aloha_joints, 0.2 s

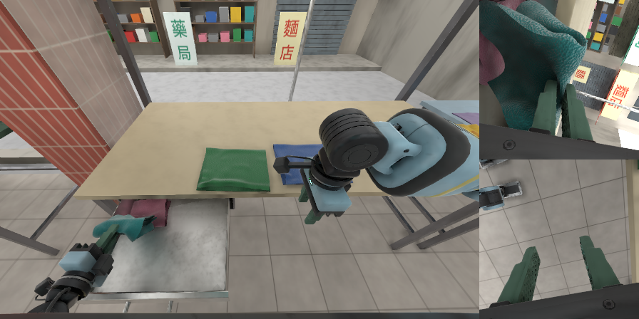R joints 107 43 -74 128 90 -102 -5, 384 -161 961, 0 0 -100, 100 -1 0, 46. L joints 27 84 -65 134 -58 -64 32, 384 369 831, 97 1 -25, 25 0 97, 8. Torso joints 409. Base. Head 0 45. Camera 193 0 1318, 71 0 -71, 0 -100 0
[0.476, 1.462, -1.130, 2.335, -1.012, -1.115, 0.553, 0.07, 1.865, 0.748, -1.288, 2.238, 1.575, -1.776, -0.091, 0.41, 0.409, 0.000, 0.000, 0.000, -0.001, 0.785]

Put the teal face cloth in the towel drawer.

[0.458, 1.468, -1.141, 2.341, -1.050, -1.141, 0.574, 0.05, 1.866, 0.748, -1.288, 2.238, 1.575, -1.776, -0.090, 0.41, 0.409, 0.000, 0.000, 0.000, -0.003, 0.785]
